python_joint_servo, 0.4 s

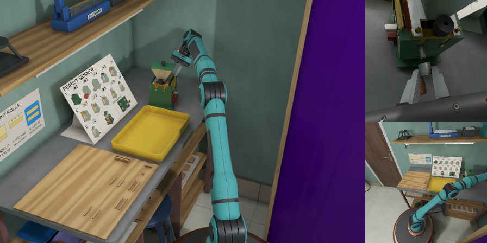R joints -11 41 47 34 112 21, 918 291 115, -45 44 -78, 14 90 42, 21. Base. Camera -1182 163 1146, 84 3 -54, 5 -100 2
arm.servo_j([-0.199, 0.718, 0.829, 0.590, 1.949, 0.358])
arm.gripper.move(0.021)
base.move(0.000, 0.000, 0.000)

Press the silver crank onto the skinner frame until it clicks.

arm.servo_j([-0.203, 0.695, 0.870, 0.588, 1.932, 0.350])
arm.gripper.move(0.000)
